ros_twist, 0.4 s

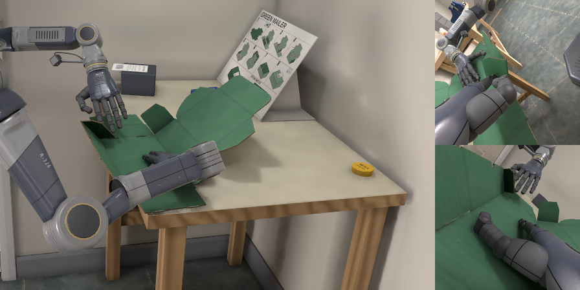R 499 -150 754, 4 32 -95, 9 94 32, 70, tips 94 65 66, 26 145 96, 4 155 99, -19 146 96, -42 122 86. L 480 157 819, 18 -5 -98, 26 97 0, 49, tips 46 -84 63, 27 -143 98, 2 -154 102, -19 -145 98, -40 -123 85. Base. Camera -85 -1152 1389, 54 74 -40, 83 -56 9

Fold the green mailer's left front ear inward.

right_twist: {linear: {x: 0.000, y: -0.001, z: 0.000}, angular: {x: 0.00, y: 0.00, z: 0.00}}
right_gripper: {position: 0.055}
right_thumb: {thumb_x: 0.000, thumb_y: 0.000, thumb_z: 0.000}
right_index: {index_x: 0.000, index_y: 0.000, index_z: 0.000}
right_middle: {middle_x: 0.000, middle_y: 0.000, middle_z: 0.000}
right_ring: {ring_x: 0.000, ring_y: 0.000, ring_z: 0.000}
right_little: {little_x: 0.000, little_y: 0.000, little_z: 0.000}
left_twist: {linear: {x: 0.001, y: -0.036, z: -0.006}, angular: {x: 0.00, y: -0.06, z: -0.12}}
left_gripper: {position: 0.050}
left_thumb: {thumb_x: 0.000, thumb_y: 0.000, thumb_z: 0.000}
left_index: {index_x: 0.000, index_y: -0.012, index_z: -0.019}
left_middle: {middle_x: 0.005, middle_y: -0.001, middle_z: 0.000}
left_ring: {ring_x: 0.003, ring_y: 0.000, ring_z: 0.000}
left_little: {little_x: 0.000, little_y: 0.000, little_z: 0.000}
cmd_vel: {linear: {x: 0.000, y: 0.000}, angular: {z: 0.000}}
